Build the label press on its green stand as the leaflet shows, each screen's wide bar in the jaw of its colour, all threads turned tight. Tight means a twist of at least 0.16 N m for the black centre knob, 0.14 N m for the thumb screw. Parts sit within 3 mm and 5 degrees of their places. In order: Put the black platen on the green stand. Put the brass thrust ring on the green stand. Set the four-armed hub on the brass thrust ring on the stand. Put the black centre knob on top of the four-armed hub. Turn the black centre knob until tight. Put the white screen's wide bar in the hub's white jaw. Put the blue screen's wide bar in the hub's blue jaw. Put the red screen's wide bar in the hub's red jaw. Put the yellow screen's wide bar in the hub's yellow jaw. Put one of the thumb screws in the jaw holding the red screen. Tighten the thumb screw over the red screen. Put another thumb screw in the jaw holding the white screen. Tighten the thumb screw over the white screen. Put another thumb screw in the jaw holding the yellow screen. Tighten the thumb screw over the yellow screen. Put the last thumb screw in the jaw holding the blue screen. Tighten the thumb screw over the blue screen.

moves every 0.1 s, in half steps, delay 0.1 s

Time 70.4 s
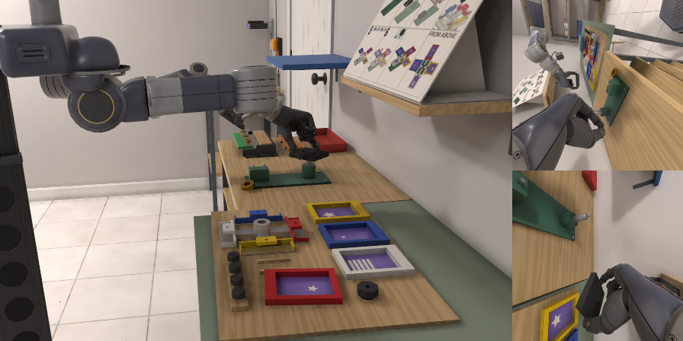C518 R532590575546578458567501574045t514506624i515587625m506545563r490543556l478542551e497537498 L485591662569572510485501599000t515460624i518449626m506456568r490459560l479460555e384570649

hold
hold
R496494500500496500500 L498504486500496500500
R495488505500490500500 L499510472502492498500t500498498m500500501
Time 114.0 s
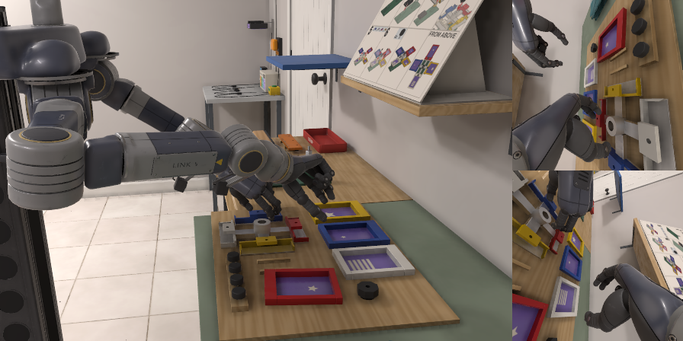C518 R530589476564577500526479594050t515514624i524579625m506580625r490540567l479539559e430546405 L500610522535583544422500563054t515487624i524419625m506419625r490460566l478460559e454583592

L498498502
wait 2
L498506502
L498514502
L498524500500500498500
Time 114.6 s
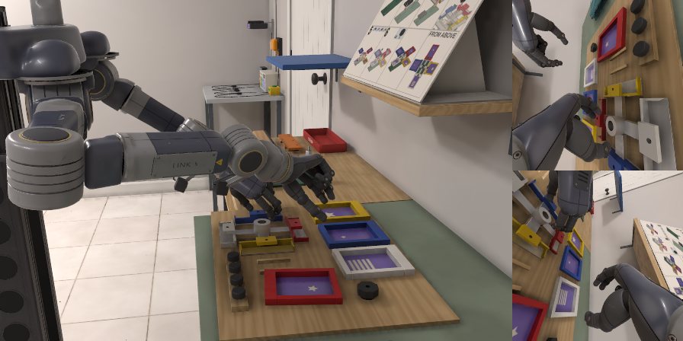C518 R530589476564577500526479594050t515514624i524579625m506580625r490540567l479539559e430546405 L500611522535583544422500563054t515487624i524419625m506419625r490460566l478460559e453584593

L496530500
L496532502
L498528502t500496500i500504500m500504500
L498520500t500495500i500505500m500505500
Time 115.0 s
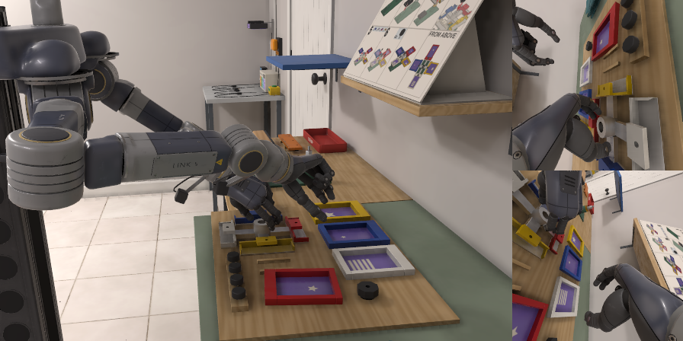C518 R530589476564577500526479594050t515514624i524579625m506580625r490540567l479539559e430546405 L500618522535583544422500563052t515487624i524419625m506420625r490460566l478460559e451587593

L498510500t500495500i500505500m500505500
L498504502t500496500i500505500m500505500
Lt500496500i500505500m500505500
Lt500496500i500505500m500505500
